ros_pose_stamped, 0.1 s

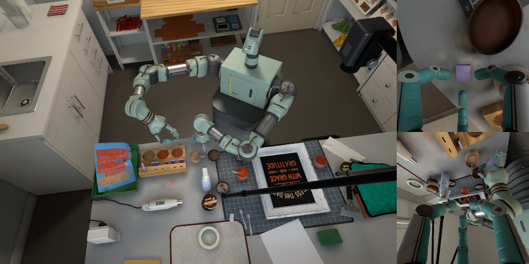R 528 -167 285, -15 62 -77, -93 18 32, 29, tips 0 -23 146, 20 11 146, -20 11 146. L 368 -105 15, 0 0 -100, 80 60 0, 46, tips 0 31 133, 27 -15 132, -27 -16 132. Base. Camera 945 308 1280, -43 -33 -84, -52 85 -7
right_pose: {position: {x: 0.5281, y: -0.1672, z: 0.2850}, orientation: {x: -0.560, y: 0.755, z: 0.314, w: 0.134}}
right_gripper: {position: 0.0291}
right_thumb: {thumb_x: 0.0000, thumb_y: -0.0225, thumb_z: 0.1461}
right_index: {index_x: 0.0195, index_y: 0.0112, index_z: 0.1463}
right_middle: {middle_x: -0.0197, middle_y: 0.0111, middle_z: 0.1462}
left_pose: {position: {x: 0.3678, y: -0.1046, z: 0.0152}, orientation: {x: -0.447, y: -0.895, z: -0.001, w: 0.001}}
left_gripper: {position: 0.0463}
left_thumb: {thumb_x: 0.0000, thumb_y: 0.0312, thumb_z: 0.1326}
left_index: {index_x: 0.0271, index_y: -0.0153, index_z: 0.1324}
left_middle: {middle_x: -0.0268, middle_y: -0.0157, middle_z: 0.1321}
base: {forward: 0.0000, left: 0.0000, turn_left: 0.000}

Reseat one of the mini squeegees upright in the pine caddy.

right_pose: {position: {x: 0.5280, y: -0.1671, z: 0.2852}, orientation: {x: -0.560, y: 0.755, z: 0.314, w: 0.134}}
right_gripper: {position: 0.0294}
right_thumb: {thumb_x: 0.0000, thumb_y: -0.0226, thumb_z: 0.1461}
right_index: {index_x: 0.0200, index_y: 0.0108, index_z: 0.1463}
right_middle: {middle_x: -0.0198, middle_y: 0.0111, middle_z: 0.1461}
left_pose: {position: {x: 0.3668, y: -0.1049, z: -0.0011}, orientation: {x: -0.446, y: -0.895, z: -0.001, w: 0.000}}
left_gripper: {position: 0.0462}
left_thumb: {thumb_x: 0.0000, thumb_y: 0.0311, thumb_z: 0.1326}
left_index: {index_x: 0.0272, index_y: -0.0158, index_z: 0.1323}
left_middle: {middle_x: -0.0269, middle_y: -0.0158, middle_z: 0.1320}
